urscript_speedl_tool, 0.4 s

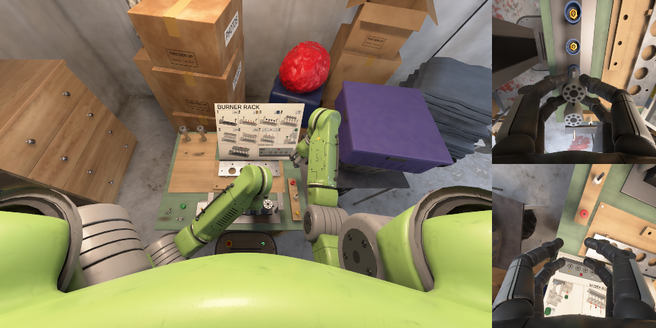R 246 648 360, 0 100 0, -94 0 -35, 30, tips 18 -23 147, 18 23 146, -18 23 146, -18 -23 147. L 26 658 166, 1 100 0, 3 0 100, 14, tips 18 15 146, 18 -15 146, -18 -16 146, -18 16 146. Base. Head 0 62. Camera 801, 0 88 47, 100 0 0

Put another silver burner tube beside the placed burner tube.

speedl(in_tool([0.000, 0.000, 0.000, 0.00, 0.00, 0.00]), a=5) # right
rq_move(194) # right
set_thumb([0.000, 0.000, 0.000]) # right
set_index([0.000, 0.000, 0.000]) # right
set_middle([0.000, 0.000, 0.000]) # right
set_ring([0.000, 0.000, 0.000]) # right
speedl(in_tool([-0.002, 0.001, 0.008, 0.00, 0.00, 0.00]), a=5) # left
rq_move(255) # left
set_thumb([0.000, 0.000, 0.000]) # left
set_index([0.000, 0.000, 0.002]) # left
set_middle([0.000, 0.000, 0.000]) # left
set_ring([0.000, 0.000, 0.000]) # left
set_base([0.000, 0.000, 0.000])
set_head([0.00, 0.00])
